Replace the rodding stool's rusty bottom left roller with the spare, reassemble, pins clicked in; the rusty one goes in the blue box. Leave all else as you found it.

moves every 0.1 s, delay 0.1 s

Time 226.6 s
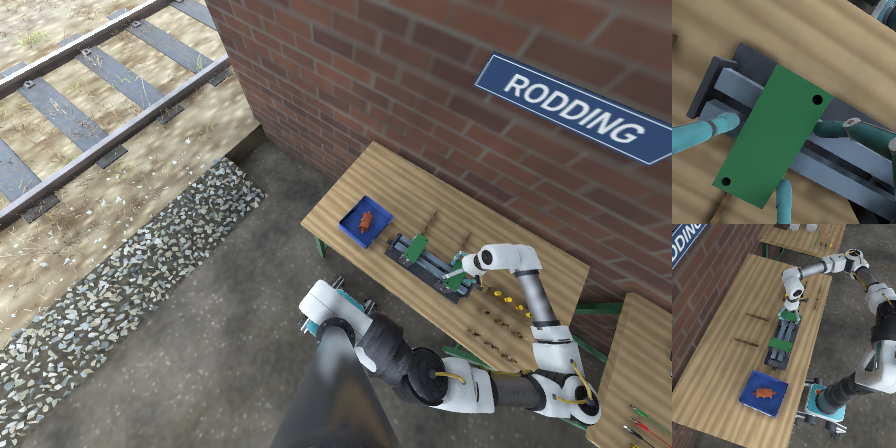C569 R629746287501600499421501562093t500440700i543525699m457524700e641669200

R498497500t500499499i505503500m495503500
R498487500t500503499
R499476500501499500500t500504500i498499500m503499500
R505466498501497500500t500504500
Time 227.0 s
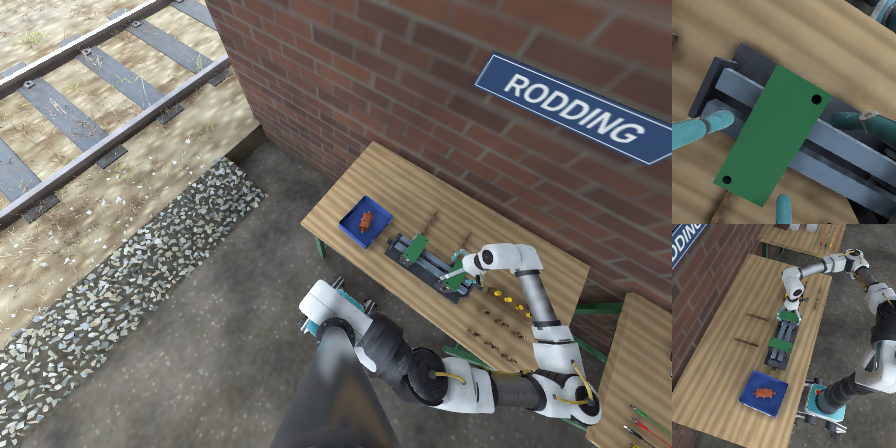C569 R629743287501600499421501562101t500440699i548528699m452528700e641668200

R513464494500494500500t500504500
R529477487500491501500t500503500
R545494481500489502500t500502500
R556509477501488502500
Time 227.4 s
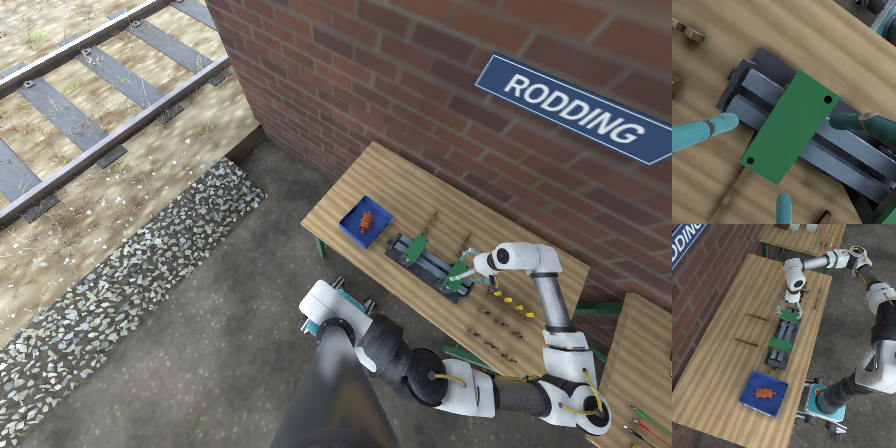C569 R637735284500600500416500554098t500444700i548528699m452528700e641664195

R560516475501487502500
R560518475501487501500
R560519475501487501500e497497487
R559520475501487501500
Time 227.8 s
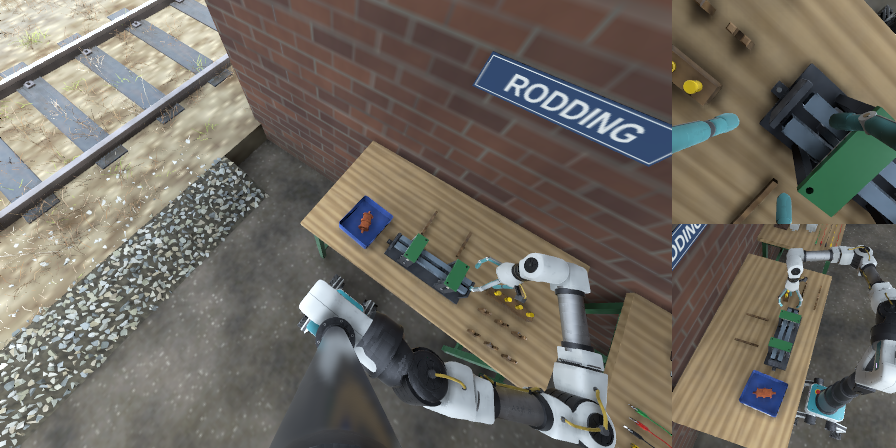C569 R660742275496600500408497540098t500445699i548528699m452528700e639664189

R560520475501487500500
R559521475501487500500
R558521476501487500500
R557520477501487501500
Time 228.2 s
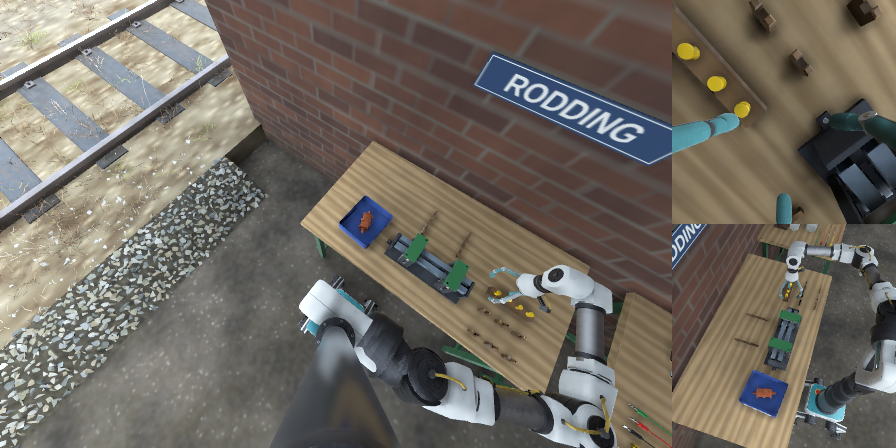C569 R677748268495600501404495527098t500445699i548528699m452528700e639665189

R554519478501488500500
R545516481500490500500
R533512485500492500500
R519506491
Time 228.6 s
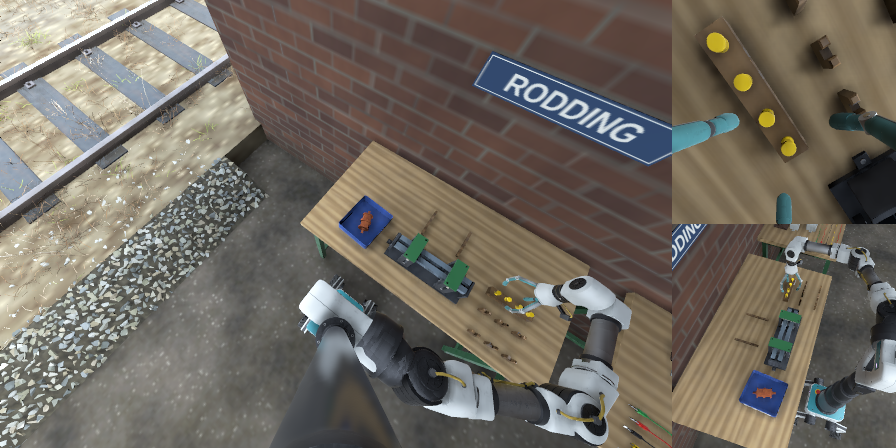C569 R694755261493600501401493515098t500445699i548528699m452528700e640667194

hold
hold
hold
hold
